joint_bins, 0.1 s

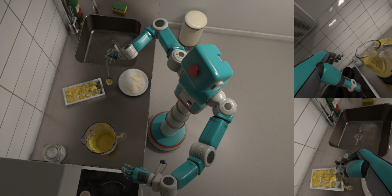R joints 107 117 -111 125 -144 69 6, 251 -446 211, 88 -28 -38, -47 -61 -64, 0, tips 9 28 82, 17 34 83, 4 35 82, -6 28 37, -14 28 34. L joints 86 24 -42 43 101 -71 -35, 485 87 333, 10 -51 -86, -60 65 -46, 63, tips 10 8 81, 14 -69 82, 3 -70 83, -8 -70 80, -19 -69 68. Torso joints 496. Camera 484 107 1153, -26 -24 -94, -77 63 5

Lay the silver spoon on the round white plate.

125 145 127 132 137 112 124 1 129 128 127 128 128 128 128 128 128 128 128 128 128 128 128 128 128 128 128 128 128 128 255 128 128 128 128 128 128 128 128 128 128 128 128 128 128 128 128
